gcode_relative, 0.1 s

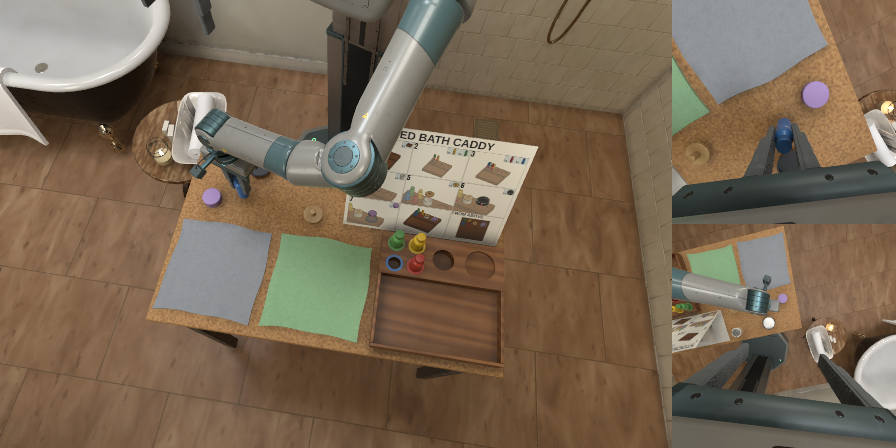R 390 -178 1301, 0 0 -100, 0 -100 0, 128. L 483 -79 857, 0 0 -100, 1 -100 0, 29. Base. Camera 824 390 1858, -34 -17 -92, -49 87 2

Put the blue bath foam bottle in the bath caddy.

T2 G91 G1 X-0.5 Y13.9 Z15.5 A0.4 B0.1 C-1.5 S0.0
